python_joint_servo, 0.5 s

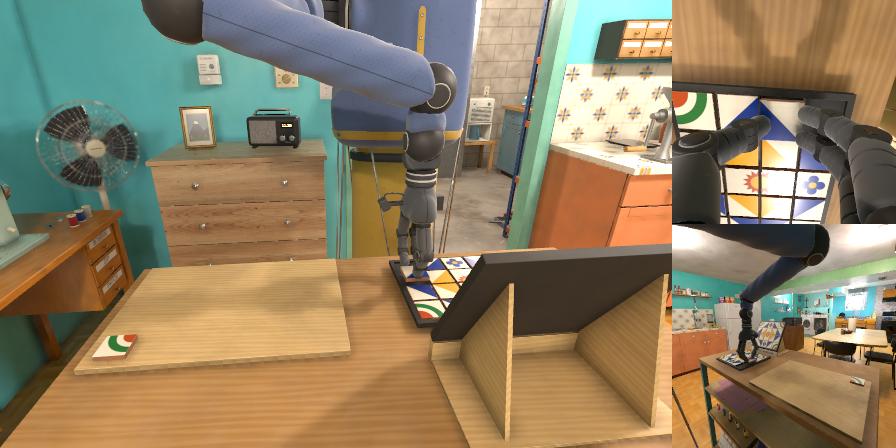R joints 89 14 -111 120 -72 -12 1, 520 53 909, 1 0 -100, -97 -24 -1, 28, tips 0 -26 176, 15 24 178, -15 24 178. Torso joints 821. Camera 1231 0 1296, -91 -15 -39, -16 99 -2
arm.servo_j([1.559, 0.241, -1.940, 2.102, -1.252, -0.206, 0.016])
arm.gripper.move(0.028)
arm.move_thumb(0.000, -0.026, 0.176)
arm.move_index(0.015, 0.024, 0.178)
arm.move_middle(-0.015, 0.024, 0.178)
torso.move(0.821)

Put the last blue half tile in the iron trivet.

arm.servo_j([1.584, 0.220, -1.989, 2.096, -1.199, -0.204, 0.022])
arm.gripper.move(0.013)
arm.move_thumb(0.000, -0.013, 0.171)
arm.move_index(0.015, 0.014, 0.175)
arm.move_middle(-0.015, 0.014, 0.175)
torso.move(0.822)
